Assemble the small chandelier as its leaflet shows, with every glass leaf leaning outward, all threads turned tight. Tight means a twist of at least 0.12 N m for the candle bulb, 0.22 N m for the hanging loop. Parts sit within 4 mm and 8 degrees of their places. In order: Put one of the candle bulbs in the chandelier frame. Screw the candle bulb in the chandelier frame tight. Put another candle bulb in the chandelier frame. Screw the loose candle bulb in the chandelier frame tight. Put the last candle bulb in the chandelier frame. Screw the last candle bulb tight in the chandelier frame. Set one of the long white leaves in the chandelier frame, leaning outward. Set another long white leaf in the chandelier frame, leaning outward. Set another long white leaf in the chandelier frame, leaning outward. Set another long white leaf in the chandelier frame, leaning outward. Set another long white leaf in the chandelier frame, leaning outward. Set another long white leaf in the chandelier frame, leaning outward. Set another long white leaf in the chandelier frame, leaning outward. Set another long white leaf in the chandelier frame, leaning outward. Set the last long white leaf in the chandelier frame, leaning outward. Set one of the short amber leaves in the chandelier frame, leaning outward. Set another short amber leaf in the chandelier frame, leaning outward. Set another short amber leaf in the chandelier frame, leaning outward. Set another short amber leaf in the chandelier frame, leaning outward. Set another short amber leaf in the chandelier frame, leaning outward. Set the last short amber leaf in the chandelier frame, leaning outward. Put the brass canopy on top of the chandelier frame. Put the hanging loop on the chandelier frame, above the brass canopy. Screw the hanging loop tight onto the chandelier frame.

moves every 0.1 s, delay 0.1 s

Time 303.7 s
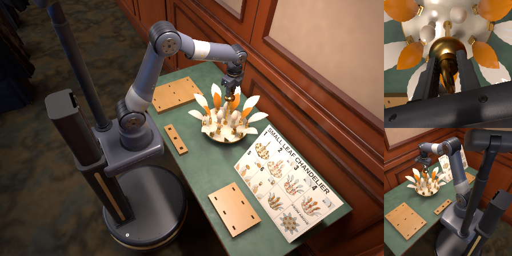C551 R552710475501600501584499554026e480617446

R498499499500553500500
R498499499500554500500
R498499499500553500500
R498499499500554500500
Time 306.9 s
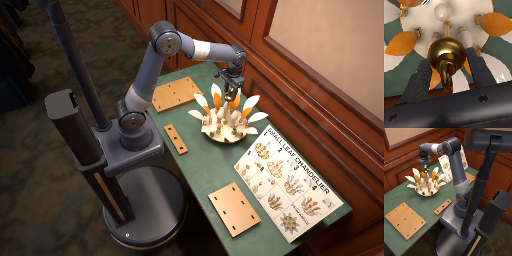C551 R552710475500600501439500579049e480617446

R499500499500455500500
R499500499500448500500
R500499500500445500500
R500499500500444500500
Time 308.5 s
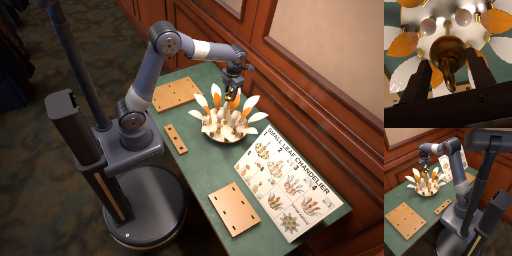C551 R552710475501600500566499425049e480617446

R499499500500472500462
R499500499500485500500
hold
R500499499
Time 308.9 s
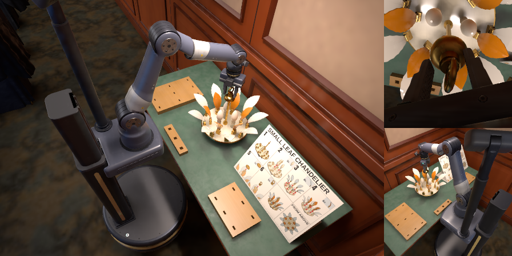C551 R552710475501600500588499453034e480617446

hold
hold
hold
hold
R498499501500510500500
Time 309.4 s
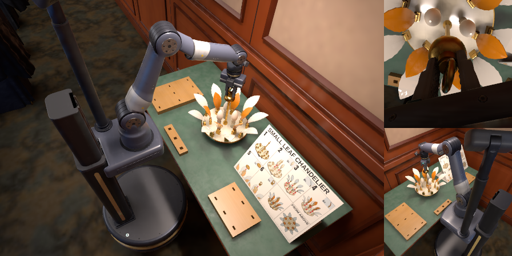C551 R552710475501600500588499453026e480617446

R498499501500522500500
R498499501500534500500
R498499501500545500500
R498499500500552500500
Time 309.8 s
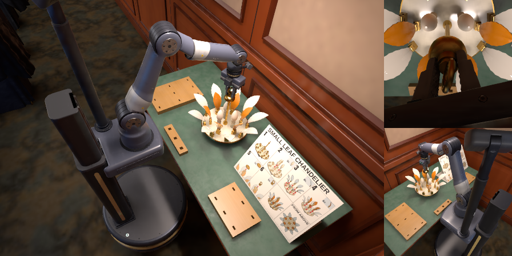C551 R552710475501600500556499417026e480617446

R498499500500554500500
R498499500500556500500
R498499500500556500500
R498499500500556500500
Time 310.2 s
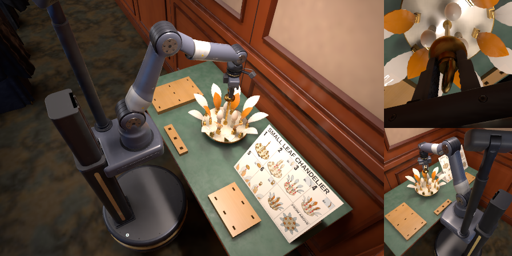C551 R552710475500600499478499402026e481617447

R498499500500556500500
R498499500500556500500
R498499500500556500500
R498499500500556500500
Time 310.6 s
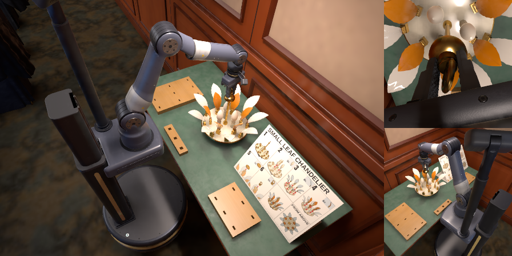C551 R552710475500600499413499451026e481618447

R498499500501556500500
R498499500501556500500
R498499499500556500500
R498499499500554500500
